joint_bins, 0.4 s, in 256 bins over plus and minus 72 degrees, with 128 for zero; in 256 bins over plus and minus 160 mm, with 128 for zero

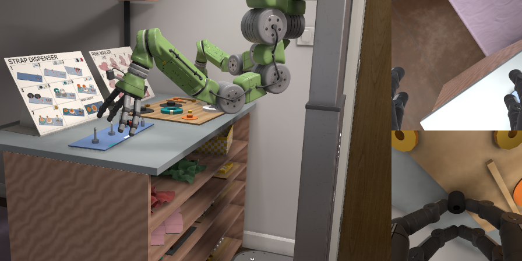R joints 36 43 14 50 146 104 61, 614 -596 45, 27 -22 -94, 65 76 1, 15, tips 19 -15 146, 18 16 146, -18 7 142, -18 -4 142. L joints 45 -13 70 73 131 134 -129, 425 540 133, 30 30 -91, 82 -57 8, 126, tips 18 74 147, 18 -74 147, -18 -74 147, -18 74 147. Torso joints 669. Base. Camera -260 1703 449, 34 -91 -24, -93 -36 3

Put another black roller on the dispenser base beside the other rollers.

118 111 143 145 113 150 126 1 128 128 128 128 128 128 128 128 128 128 128 128 128 128 128 128 128 128 128 255 128 128 128 128 128 128 128 128 128 128 128 128 128 128 128 128
